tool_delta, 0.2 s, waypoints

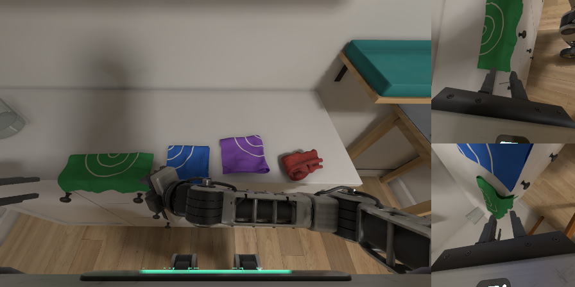R -173 433 174, -73 56 38, 28 76 -59, 30. L -460 426 168, 43 76 48, -2 54 -84, 30. Base. Head 0 54. Camera 1285, 0 81 58, 100 0 0

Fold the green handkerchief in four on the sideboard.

R500503499502500494504
